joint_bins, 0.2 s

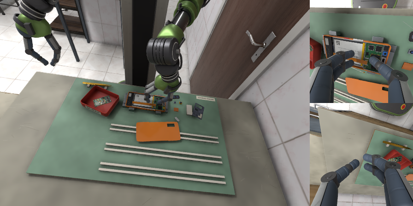R joints 8 -24 118 -32 -66 -105, 382 -303 980, 25 8 -97, -32 95 0, 8, tips 0 -13 145, 12 12 147, -12 12 147. L joints -19 0 85 -22 -92 -72, 435 99 893, -1 -29 -96, 2 96 -29, 32, tips 0 26 147, 12 -23 147, -12 -23 147. Torso joints 827. Base. Camera 797 60 1388, -57 7 -82, -6 99 13

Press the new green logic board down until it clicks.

128 128 128 128 128 128 16 128 128 128 128 128 128 128 128 128 128 127 137 128 121 126 108 128 129 128 128 128 128 128 128 128 128 128 128 128
